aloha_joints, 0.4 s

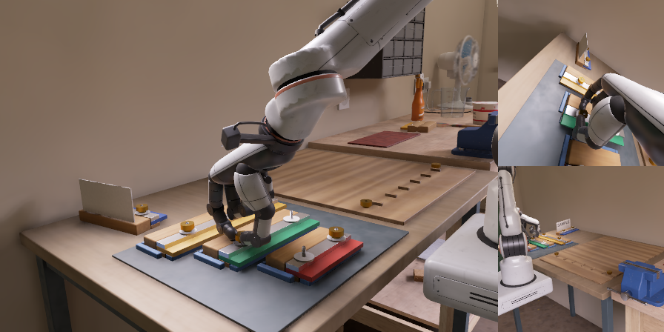R joints -65 10 116 -65 63 87, 411 408 33, 0 -1 -100, 99 -17 1, 4, tips 23 48 154, 28 82 156, 9 64 88, -14 62 79, -32 59 72. Torso joints 435. Camera -38 858 317, 67 -71 -24, -73 -68 -4
[-1.128, 0.173, 2.030, -1.136, 1.093, 1.521, 0.03, 0.023, 0.048, 0.154, 0.028, 0.082, 0.156, 0.009, 0.064, 0.088, -0.014, 0.062, 0.079, -0.032, 0.059, 0.072, 0.435]

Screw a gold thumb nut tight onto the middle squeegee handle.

[-1.144, 0.224, 1.968, -1.132, 1.244, 1.587, 0.00, 0.028, 0.069, 0.143, 0.030, 0.061, 0.145, 0.009, 0.064, 0.088, -0.015, 0.061, 0.079, -0.031, 0.059, 0.073, 0.435]
